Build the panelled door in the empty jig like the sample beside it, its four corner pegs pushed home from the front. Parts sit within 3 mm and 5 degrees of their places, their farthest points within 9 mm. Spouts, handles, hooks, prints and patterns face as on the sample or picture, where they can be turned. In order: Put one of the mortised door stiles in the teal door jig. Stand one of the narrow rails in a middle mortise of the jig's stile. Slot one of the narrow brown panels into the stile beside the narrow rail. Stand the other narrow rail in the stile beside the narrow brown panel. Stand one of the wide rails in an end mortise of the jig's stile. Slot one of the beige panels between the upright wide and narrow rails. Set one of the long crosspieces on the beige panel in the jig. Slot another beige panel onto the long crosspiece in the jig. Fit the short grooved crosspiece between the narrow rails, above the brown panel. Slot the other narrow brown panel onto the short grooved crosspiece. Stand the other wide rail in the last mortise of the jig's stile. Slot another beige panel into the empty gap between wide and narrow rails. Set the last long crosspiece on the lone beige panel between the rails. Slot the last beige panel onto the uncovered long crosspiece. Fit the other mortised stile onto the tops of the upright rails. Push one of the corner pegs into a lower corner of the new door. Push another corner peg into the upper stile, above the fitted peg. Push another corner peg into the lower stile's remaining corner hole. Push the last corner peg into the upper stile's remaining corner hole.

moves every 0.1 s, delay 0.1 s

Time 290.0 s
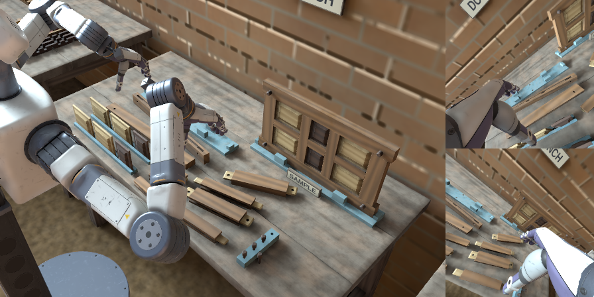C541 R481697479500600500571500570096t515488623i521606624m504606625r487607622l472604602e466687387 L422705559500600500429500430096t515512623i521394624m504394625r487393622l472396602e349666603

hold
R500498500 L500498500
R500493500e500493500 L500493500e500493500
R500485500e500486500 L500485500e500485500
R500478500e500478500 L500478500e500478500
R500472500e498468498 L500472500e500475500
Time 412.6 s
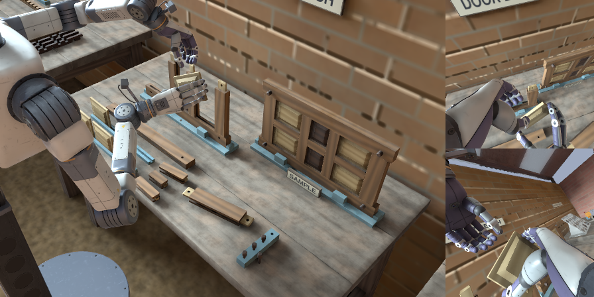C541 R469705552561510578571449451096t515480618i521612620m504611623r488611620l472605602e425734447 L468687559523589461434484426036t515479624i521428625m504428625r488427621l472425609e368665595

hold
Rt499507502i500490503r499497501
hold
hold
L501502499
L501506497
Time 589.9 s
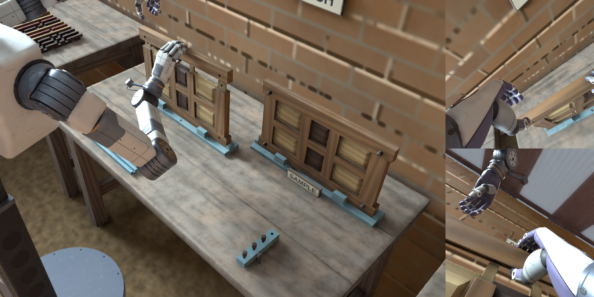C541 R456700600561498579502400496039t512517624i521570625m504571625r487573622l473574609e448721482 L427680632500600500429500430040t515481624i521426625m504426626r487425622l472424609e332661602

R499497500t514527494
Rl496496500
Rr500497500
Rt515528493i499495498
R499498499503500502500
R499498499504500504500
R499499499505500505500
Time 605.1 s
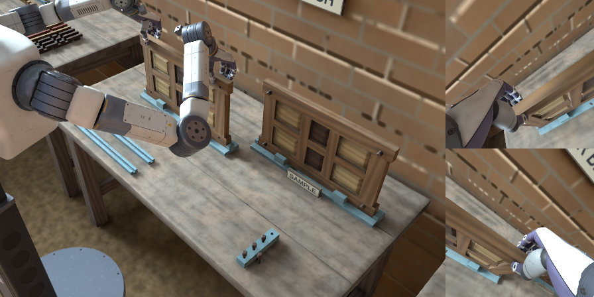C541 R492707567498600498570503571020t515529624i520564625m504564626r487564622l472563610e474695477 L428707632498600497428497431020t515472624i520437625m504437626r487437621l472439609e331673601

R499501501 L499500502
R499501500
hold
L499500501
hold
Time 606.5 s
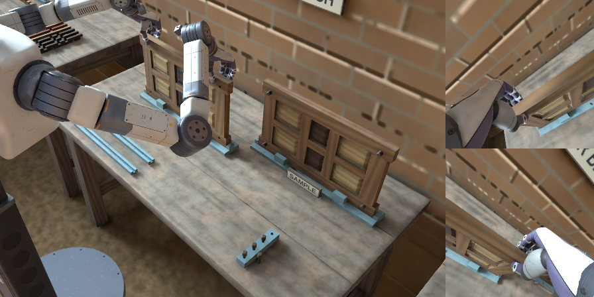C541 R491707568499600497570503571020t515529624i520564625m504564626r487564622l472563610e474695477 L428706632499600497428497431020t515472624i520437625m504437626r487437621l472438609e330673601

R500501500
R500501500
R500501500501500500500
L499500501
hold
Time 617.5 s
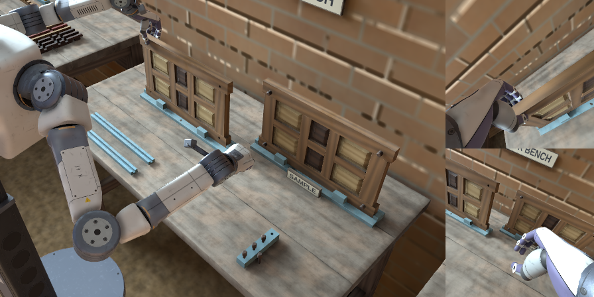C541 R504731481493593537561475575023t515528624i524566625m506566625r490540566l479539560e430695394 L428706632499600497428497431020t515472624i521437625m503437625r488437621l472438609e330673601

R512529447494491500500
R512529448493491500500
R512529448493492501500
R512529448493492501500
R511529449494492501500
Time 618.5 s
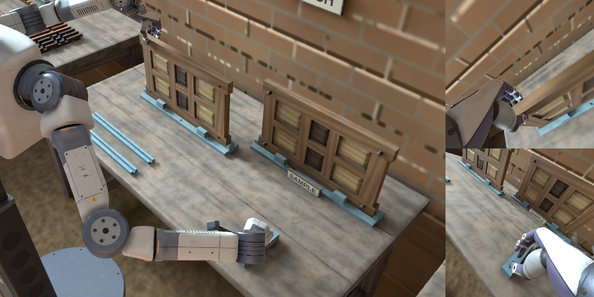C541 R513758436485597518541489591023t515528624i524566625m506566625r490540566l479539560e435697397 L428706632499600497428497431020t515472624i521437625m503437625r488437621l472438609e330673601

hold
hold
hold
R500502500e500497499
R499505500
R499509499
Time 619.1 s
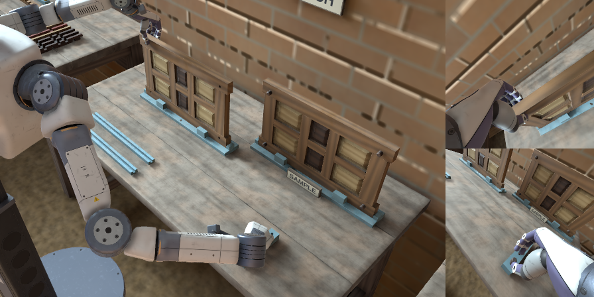C541 R514761435485597517541490591023t515528624i524566625m506566625r490540566l479539560e436697398 L428706632499600497428497431020t515472624i521437625m503437625r488437621l472438609e330673601

R499512499
R499511499499500499500
R499508500
R499504500
R500503500
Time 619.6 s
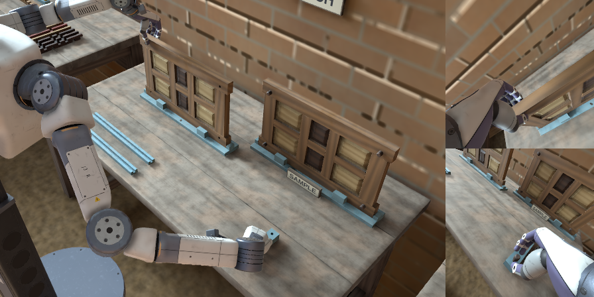C541 R513765435486598517541490591023t515528624i524566625m506565625r490540566l479539560e436699399 L428706632499600497428497431020t515472624i521437625m503437625r488437621l472438609e330673601

hold
Rt500505500i500495500m500496500
hold
Rt500505500i500495500m500496500
Rt500505500i500495500m500496500
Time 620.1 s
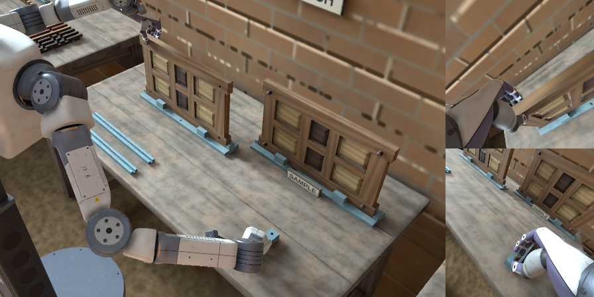C541 R513766435486598517541490591016t515531624i524562625m506562625r490540566l479539560e436699399 L428706632499600497428497431020t515472624i521437625m503437625r488437621l472438609e330673601

Rt500504500i500495500m500496500
Rt500504500i500495500m500496500
Rt500500499i500494500m500501500
Rt500505498i499498499m500499499
Rt501510497i499497498m500496498r500501498l500500498
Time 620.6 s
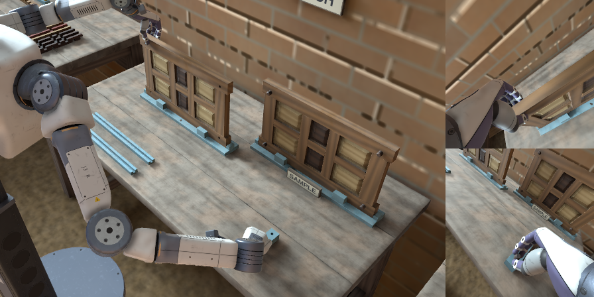C541 R513766435486598517541490591008t515534625i524556626m506558626r490540566l479539560e436699399 L428706632499600497428497431020t515472624i521437625m503437625r488437621l472438609e330673601

Rt501512497i498496498m500495498r500500497l501500497 Lt504466486m501508497r500504499l502504499
Rt501510497i499495498r500500497
Rm499495498r500500497l501501497
Rr500500497
Rr500500497l500500498
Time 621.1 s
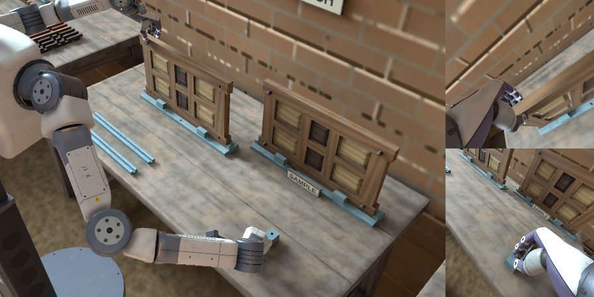C541 R513766435486598516541491591006t515536624i524556625m507558625r490540563l479540556e436699399 L428706632499600497428497431020t515472624i521437625m504437626r487437622l473438609e330673601

Rr500500497l500500498
hold
Rr500501497l500501498
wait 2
R500495500r499501499l500501498
R500489500 Ll500503499
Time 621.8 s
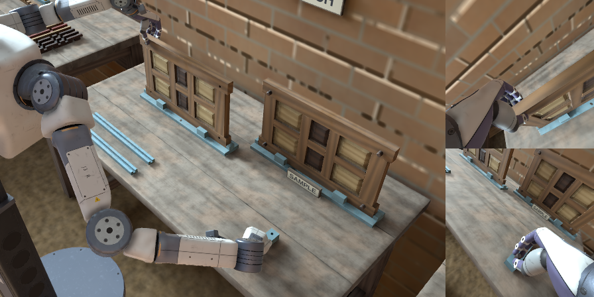C541 R513766435486598517541491591005t515536624i524555625m506558625r490541557l479541552e436699399 L428706632499600497428497431020t515472624i521437625m504437626r487437622l473438609e330673601

R500480501
R498474505i499496499r500502499
R490475517499497497500
R481481530497495495500e483493488
R473490542496492493500e481496489
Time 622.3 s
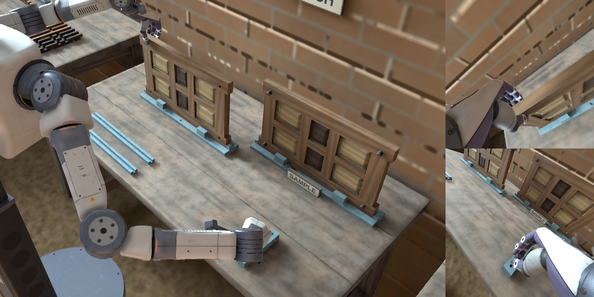C541 R512756437487598516539491591005t515536624i524556625m506558625r490543556l478542551e433696395 L428706632499600497428497431020t515472624i521437625m504437626r487437622l472438609e330673601

R469495550495491492500e483497492
R466498553495490491500e485502496
R466497554495490491500e485511502
R466498553496490491500e490514505
R467497554496490491500e496510505
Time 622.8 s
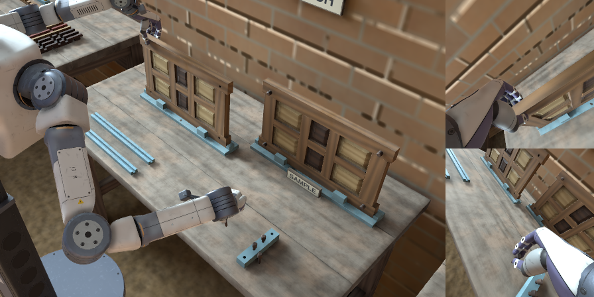C541 R497753460499600506524494597005t515536624i524556626m506558625r490543556l478542551e425696392 L428706632499600497428497431020t515472624i521437625m504437626r487437622l472438609e330673601

R467498554495490491500
R467498554495490490500t500508497i499496498m500494497
R467499554496490490500
R467499554497490490500
R467500553497490489500
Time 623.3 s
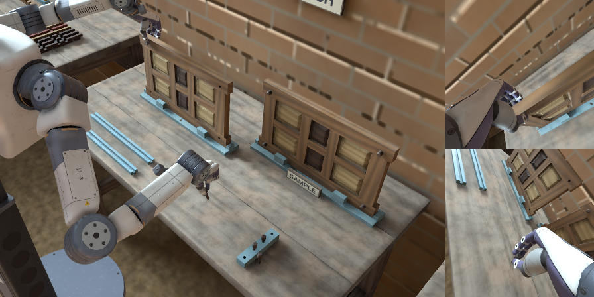C541 R481752485515599499507499600006t515536624i524555625m506558625r490543556l478542551e427700396 L428706632499600497428497431020t515472624i521437625m504437626r487437622l472438609e330673601

R467501553497489489500e518520524
R468502552498489488500e516524530
R469503552498489488500t500510497m500495498e511529535
R468504552499488488500t500511497e504533540
R468504553499488487500t500512497m500494498e500533544
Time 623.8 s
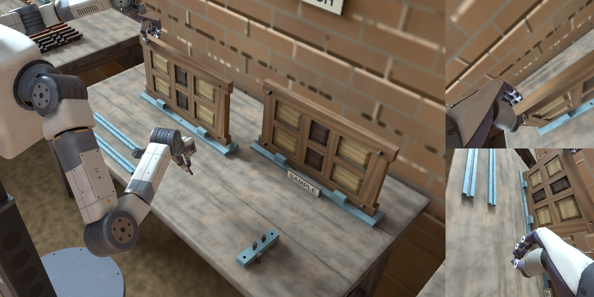C541 R465753511534594499490504599006t514536624i524555625m506558625r490543556l478542551e434711409 L428706632499600497428497431020t515472624i521437625m504437626r487437622l472438609e330673601

R468505553499488487500e496532546
R469505552500488487500t501513496i499495499m499493497e492529546
R469506551501487487500i499495498m499492496e490525545
R469507552501486486500
R469508552501486486500
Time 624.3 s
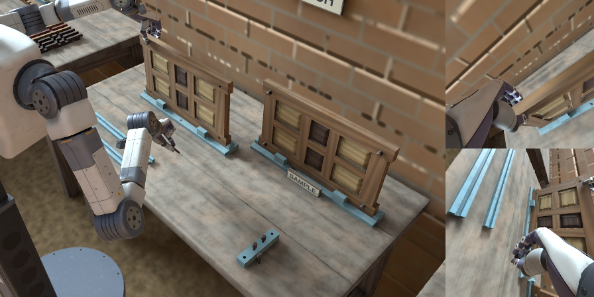C541 R450754537553584508471510595005t514537624i524555625m506558625r490543556l478542551e432726431 L428706632499600497428497431020t515472624i521437625m504437626r487437622l472438609e330673601

R470508552502486486500
R470509551502486486500
R471509551503486485500
R471510552503486485500
R471510551503486485500
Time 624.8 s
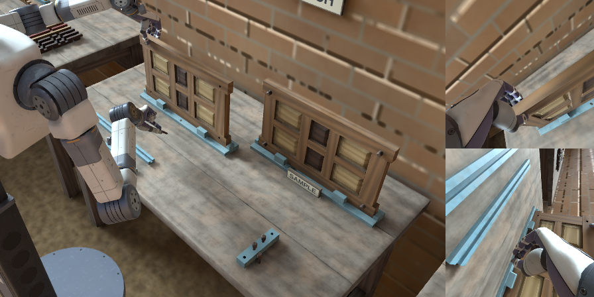C541 R436758562569568524453517587005t514537624i524555625m506558625r490543556l478542551e426733452 L428706632499600497428497431020t515472624i521437625m504437626r487437622l472438609e330673601

R471510551503485485500
R472510551503485486500
R473511551503485486500
R473511552503485485500
R472511551503485485500
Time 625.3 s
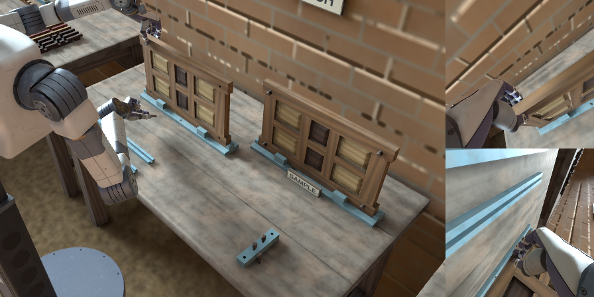C541 R422762588576548545439527575005t514537624i524555625m506558625r490543556l478542551e422735472 L428706632499600497428497431020t515472624i521437625m504437626r487437622l472438609e330673601

R473511551503485486500
R476511550503486486500
R481510548503487487500e493486543
R491508541502490491500e505482541
R503505534501494495500e515480536
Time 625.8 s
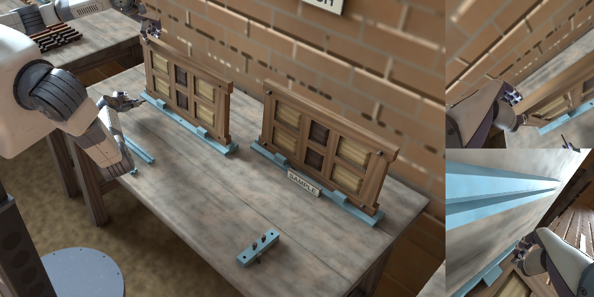C541 R409766614572526564431540561005t514537624i524555625m506558625r490543556l478542551e416730493 L428706632499600497428497431020t515472624i521437625m504437626r487437622l472438609e330673601

R511503523500497498500e516483526
R511501514e512488516 Lt503466486i499515495m500507498r500505498
R507500506
hold
R501500500
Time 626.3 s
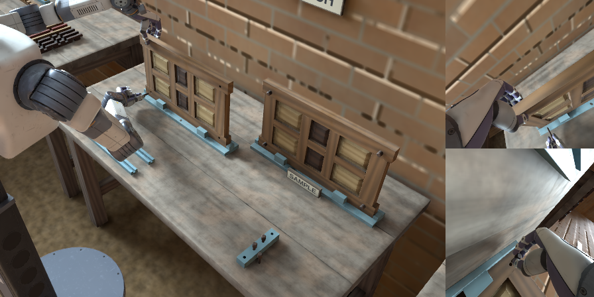C541 R411767625569522569430543557005t514537624i524555625m506558625r490543556l478542551e421723505 L428706632499600497428497431020t515472624i521437625m504437626r487437621l472438609e330673601

hold
hold
R501501501501500499500
R503501501502500498500t501513495i499496499m500492496e501499502
R504501502503501497500e502498503
R505500503504501496500e502497504
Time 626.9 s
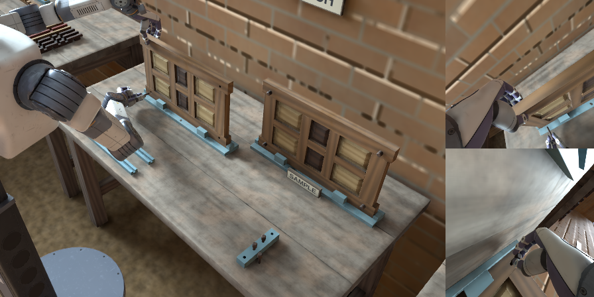C541 R412767625570520569431543558005t515537624i524555625m506558625r490543556l478542551e421723505 L428706632499600497428497431020t515472624i521437625m504437626r487437621l472438609e330673601

R504501504e501497504
R504500504e503496505
R504501503e505495505
R504500503e505495505
R503500503e503496504
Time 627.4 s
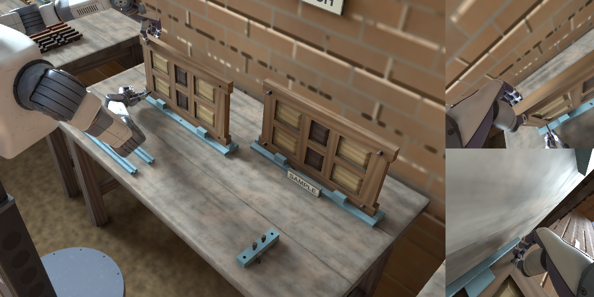C541 R414767627571515569432543560005t515537624i524555625m507558625r490543556l478542551e423722507 L428706632499600497428497431020t515472624i521437625m504437626r487437621l472438609e330673601

R503500502e502498502
R504500503500500499500e501499502 L501501500
R505500503e501499502
R505500503e500498502
Re500498501
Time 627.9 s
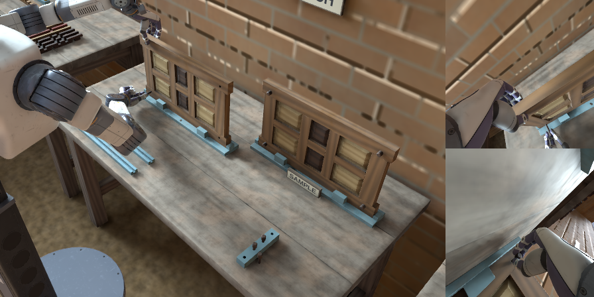C541 R414767627571515569432543559005t515537624i524555625m507558625r490543556l478542551e423721508 L428706632499600497428497431020t515472624i521437625m504437626r487437621l472438609e331673601

hold
hold
R502500501t500509497i499497499m499493497
R501500500t500503499i500499500m500498499
R500500500t500499500i500501500m500501500
Rt500497500i500503500m500503500
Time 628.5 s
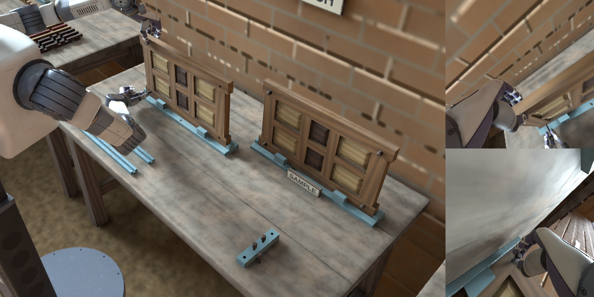C541 R414767627571515569433544560006t515536624i524556626m506559625r490543556l478542551e423721508 L428706632499600497428497431020t515472624i521437625m504437626r487437621l472438609e331673601

R500500499500500501500t500496500i500505500m500504500
R499499498499500502500
R497499496497499503500
R495498495496499504500t500498500i500503500r500498503l500498504
R496498495497499504500i499503500r500496505l500499503
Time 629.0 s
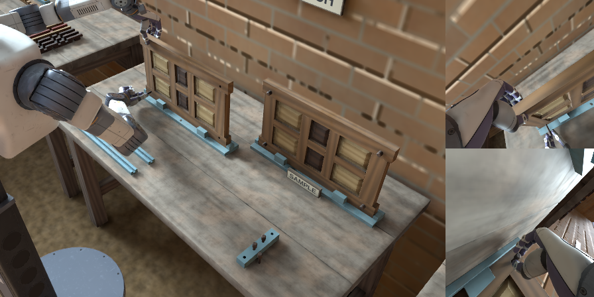C541 R413767626570518569431543558015t515532624i525561626m506563625r490543556l478542551e424721507 L428706632499600497428497431020t515472624i521437625m504437626r487437621l472438609e331673601

R496498497498500503500t500498501r500499505l501498505
Rr500500503l501499503
Rr500500502
Rr500500502l500500502
Rr500500502
R500500499r500500502l500500502
Rr500500502
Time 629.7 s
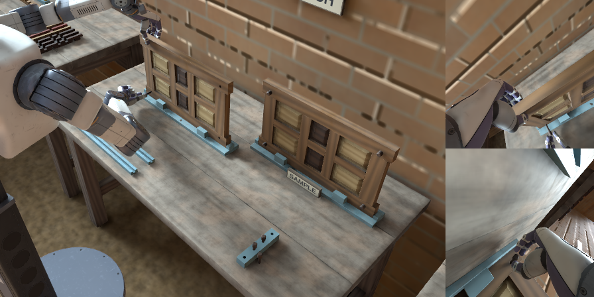C541 R412766625569522569430542557018t514530625i524564626m506563625r490541563l478539557e426720507 L428706632499600497428497431020t515472624i521437625m504437626r487437621l472438609e331673601

Rr500500502l500500502
Rt500506500i500494500m500496501 Lt502471489i500512496m501506498r501503499l500503499
R501500501499500500500 L500501500t501475492i500510497m501505499
Rt500506500i500494500m500495500l501500500 Lt501478493i500509497m500504499
Rt500505500i500494500m500494500 Lt501480493i500508497r500502499l500502500
